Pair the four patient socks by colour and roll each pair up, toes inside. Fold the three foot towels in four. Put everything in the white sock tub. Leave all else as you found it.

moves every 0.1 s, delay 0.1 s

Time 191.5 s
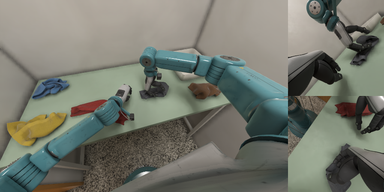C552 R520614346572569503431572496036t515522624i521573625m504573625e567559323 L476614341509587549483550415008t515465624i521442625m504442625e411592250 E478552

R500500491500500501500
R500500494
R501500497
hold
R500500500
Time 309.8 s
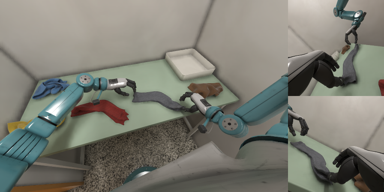C552 R550611320463585539487454588031t515524624i521570625m504570625e611526299 L480608337547587517418550470030t515476624i521431625m504430625e414577258 E478552

L499497495500497500500
R501500499500500500500 L500498497500498500500
L500499499
hold
hold
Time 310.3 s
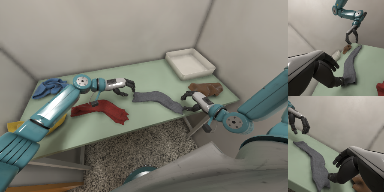C552 R551609320464585537482455587031t515524624i521570625m504570625e609521300 L479607336547586519420550467030t515476624i521431625m504430625e410577256 E478552

hold
R499500500
R496500499500499501500
R491500498499497503500e505503496
R486500496497495505500e506504494
R480498495496493507500e508504492
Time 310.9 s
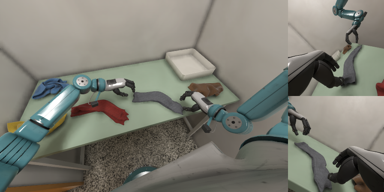C552 R549609320461585536482455587031t515524624i521570625m504570625e610522300 L479607335547586519420550467030t515476624i521431625m504430625e410577256 E478552

R475496493496490509500e509505491
R470495491496488510500e511508490
R468493488495486510500e510509489
R466490486496484510500e512511487
R465488484496482510500e513514485
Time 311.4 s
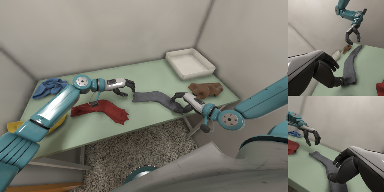C552 R535607315444580521472458586031t515524624i521570625m504570625e615526295 L479607335547586519420550467030t515476624i521431625m504430625e410577256 E478552

R466487483497480509500e514517484
R469486482499479507500e513518483
R473487482500479504500e512520483
R478488482501478501500e511522482
R483491484503479498500e510524482
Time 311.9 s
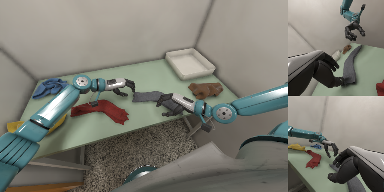C552 R516601309431572496450456574031t515524624i521569625m504570625e619536290 L478608340547586518420550468030t515476624i521431625m504430625e408578261 E478552

R489495488505481495500e508527482
R495499493506483492500e506529483
R501503498507486489500e504530482
R507506504507490486500e502531483
R513508510507494484500e500529484
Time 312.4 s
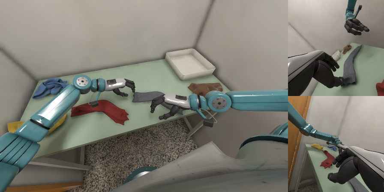C552 R514598299444580481423458548031t515524624i521569625m504570625e625548278 L479607336547586519420550467030t515476624i521431625m504430625e410577256 E478552

R517508515507497483500e497527487
R520509519507500482500e497527488
R523508521506503482500e494527490
R526507522504506483500e493525491
R528505521503508484500e492523492
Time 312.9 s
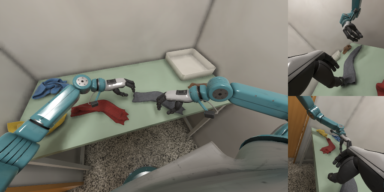C552 R524603308471595491412478542031t515524624i521569625m504570625e623563270 L479607336547586519420550467030t515476624i521431625m504430625e410577256 E478552

R528504520502509485500e492521493
R526503517502509487500e492519494
R524502514501509489500e492516496
R521501511500509490500e493514498
R518500508500508492500e494511498
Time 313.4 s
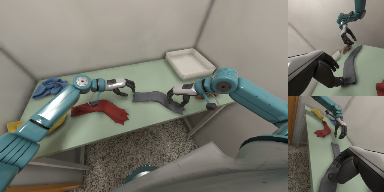C552 R539605318495600497417497555031t515524624i521569625m504570625e619574267 L479607335547586519420550467030t515476624i521431625m504430625e410577256 E478552

R514500505500506494500e495508499
R510500504500504496500e497505499
R505500502500502498500e498502500
R502500500500501499500e498500501
hold
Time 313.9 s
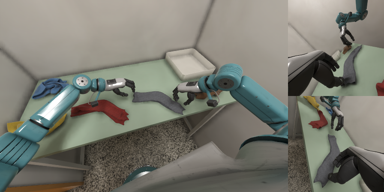C552 R544606325503600497423505564031t515524624i521569625m504570625e615579269 L478608340547586518420550468030t515476624i521431625m504430625e408578261 E478552

hold
R500502500t500502500i500499500m500499500 L501500499500497500500
R500504499500500501500t500503500i500498500 L502501496500495500500
R500506498501500502500t501511498i500494499m500497499 L504501493500492500500
R501507499502500502500t500502500i500499500m500499500 L505501491500489501500
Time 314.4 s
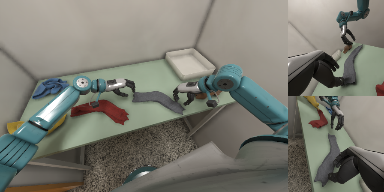C552 R546606321504600497423505563028t515525624i521569625m504569625e617578265 L480607335546586520421550464030t515476624i521431625m504430625e409577254 E478552

R501509499502500502500t501509498i500494499m500496499 L506502489500486501500
R502510498502500502500t500496501i500501501m500499501 L507502488500485500500
R502511498502500503500 L508502487500485499500
R502511498502500503500 L509502486500486499500
R501511498502500502500 L509502486500486500500
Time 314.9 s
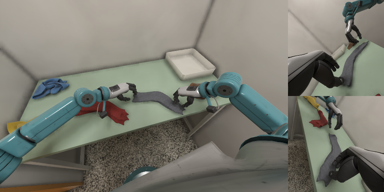C552 R546611320499600500423499563022t516529624i521566626m504566625e616581258 L483608330539587531432550447030t515476624i521431625m504430625e401577248 E478552

R501510498502500502500 L508502488500485500500
R501510498502500503500 L508501489500484500500
R502510498503500503500 L507502489500484500500
R502510498502500502500 L506502490500485500500
R502509498502500502500 L505502491500486501500
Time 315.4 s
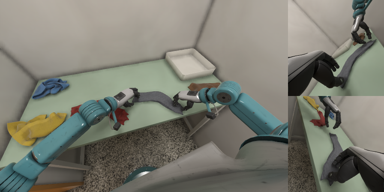C552 R547616319494600504423493563024t515527625i521566626m504567626e615584250 L487609323530587540448550430030t515476624i521431625m504431625e409593237 E478552

R501508499 L504501493501490501500
R500505499501500501500 L503500495501493500500
hold
R500501500 L501501499
hold
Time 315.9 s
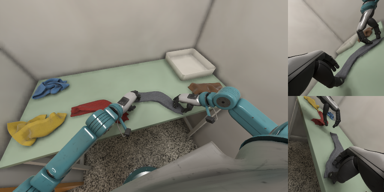C552 R547619319492599506423490563024t515527625i521566626m504567626e614585246 L489609320523586545461550423030t515476624i521431625m504431625e418601231 E478552

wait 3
R500501500
hold
R500501500
R500501500
R500502500
hold
